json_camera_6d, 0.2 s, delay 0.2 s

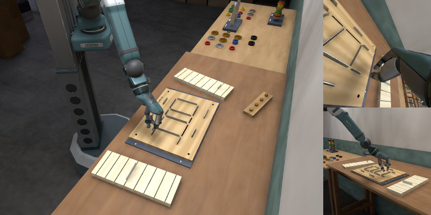R -40 76 952, -14 89 43, 76 38 -53, 4, tips 15 33 125, 16 61 126, 6 43 74. Base. Camera 769, 0 -75 -66
{"arm": {"position": [-0.040, 0.076, 0.952], "rotation": [0.634, -0.253, 0.730, 0.759, 0.381, -0.528], "gripper": 0.004, "thumb": [0.015, 0.033, 0.125], "index": [0.016, 0.061, 0.126], "middle": [0.006, 0.043, 0.074]}, "base": [0.000, 0.000, 0.000]}

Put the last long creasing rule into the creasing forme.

{"arm": {"position": [-0.075, 0.135, 0.885], "rotation": [0.674, -0.198, 0.711, 0.715, 0.413, -0.563], "gripper": 0.004, "thumb": [0.015, 0.033, 0.125], "index": [0.015, 0.061, 0.126], "middle": [0.006, 0.044, 0.074]}, "base": [0.000, 0.000, 0.000]}
